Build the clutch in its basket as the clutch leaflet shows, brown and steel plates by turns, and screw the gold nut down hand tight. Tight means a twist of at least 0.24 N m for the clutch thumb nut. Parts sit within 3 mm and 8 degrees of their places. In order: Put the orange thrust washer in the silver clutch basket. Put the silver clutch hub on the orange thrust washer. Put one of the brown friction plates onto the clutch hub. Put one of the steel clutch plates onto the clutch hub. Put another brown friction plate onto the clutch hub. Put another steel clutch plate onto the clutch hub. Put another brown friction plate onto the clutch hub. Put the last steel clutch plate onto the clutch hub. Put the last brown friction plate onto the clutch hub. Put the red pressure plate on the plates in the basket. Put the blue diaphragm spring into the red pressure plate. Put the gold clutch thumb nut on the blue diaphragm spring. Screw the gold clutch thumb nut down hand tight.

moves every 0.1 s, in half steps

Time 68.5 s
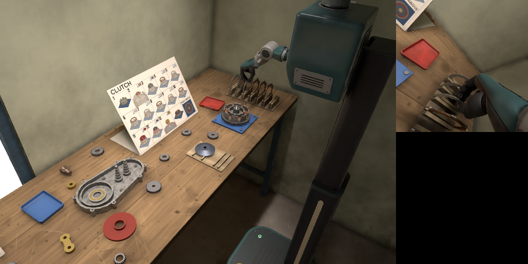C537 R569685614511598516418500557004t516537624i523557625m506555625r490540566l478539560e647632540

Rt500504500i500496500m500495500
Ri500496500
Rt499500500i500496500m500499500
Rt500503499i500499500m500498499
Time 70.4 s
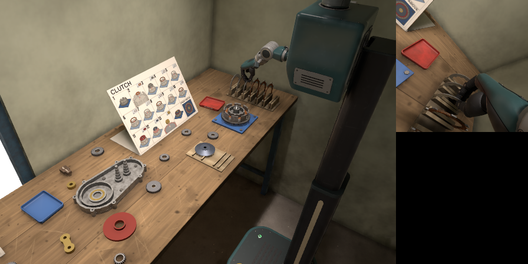C537 R569685614511598516418500557000t515540624i523552625m506552625r490542557l478541551e647632540

R500482497r500501499l500501499
R499466496
R496450488502500503500
R491444476502500506500
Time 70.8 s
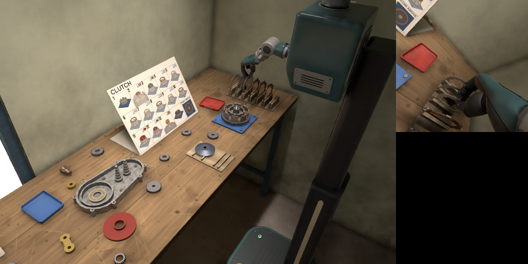C537 R568677613510598517418498557000t515540624i523552625m506552625r490542556l478542551e649631540

R485446451505498513500
R473452427510496520500
R470462409513496526500e525532425
R472468405515496529500
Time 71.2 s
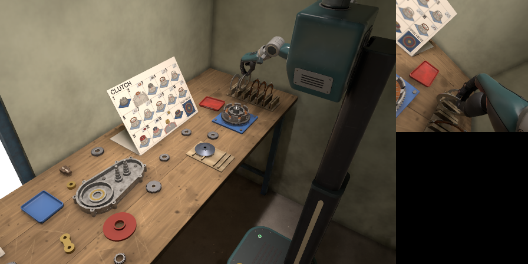C537 R562668598494597524418482555000t515540624i523553625m506551625r490542556l478542551e654634531

R482482410517496532500
R495492415517496532500
R504500421516494533500
R506504424517494535500
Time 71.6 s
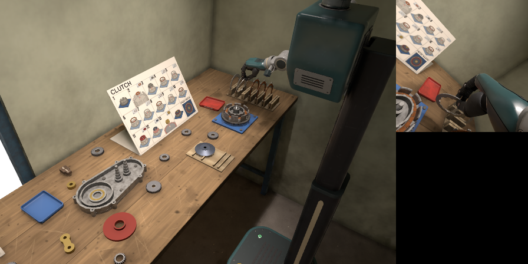C537 R560666581471589535424457548000t515540624i523553625m506551625r490542556l478542551e660638509

R509506427517494535500
R509506427517496535500
R508508430517496535500
R508512435519494534500
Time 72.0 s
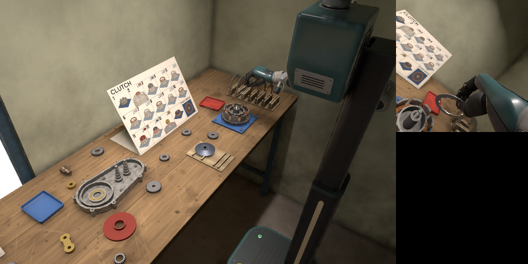C537 R562667567449574544436433539000t515540624i523553625m506551625r490542556l478542551e667635490

R505516448519494534500
R502518463517494535500
R499522473517494535500
R498524478517494535500
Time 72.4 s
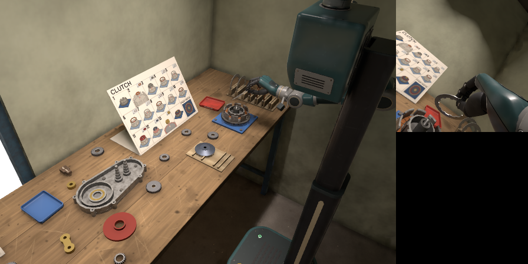C537 R562671560432553550454416527000t515540624i523553625m506551625r490542556l478542551e670632489

R497524480517494535500i499494498m500494497r500501500
R497524480517494535500
R497524480519494534500
R497524480519496534500
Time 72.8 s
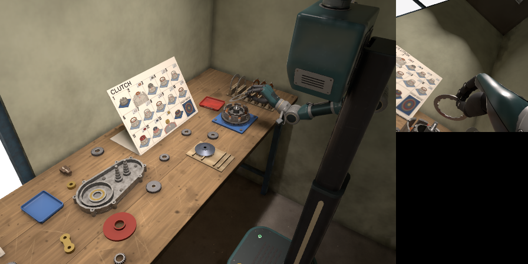C537 R561675556420528552475404514000t516540624i524553625m507552625r490543556l478542551e664637492

R498528484516496530500
R497534487513496526500
R495534491508496517500
R496528495
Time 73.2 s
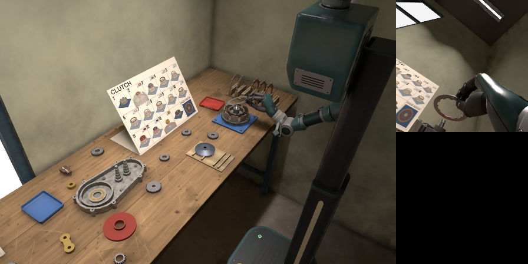C537 R561681554415511552491401506000t516540624i524553625m507552625r490543556l478542551e653644495

R499516498501500502500
hold
hold
R499500498
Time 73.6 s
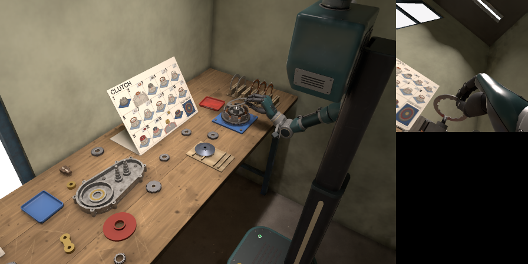C537 R561682554415510552491401505000t516540624i524553625m507552625r490543556l478542551e651645496

R499502498
R497508500502498499500
R494514502503496498500
R492520503505494496500
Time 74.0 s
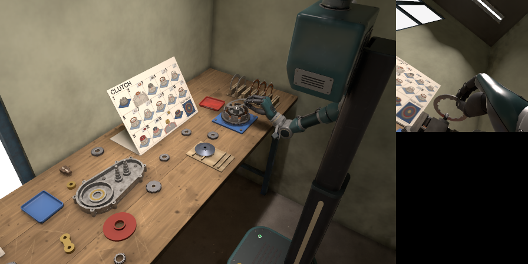C537 R560685554414511551490401504000t516540624i524553625m507552625r490543556l478542551e650646497

R492524503503494498500
R496524501502496499500
R496522498502498499500
R498520497
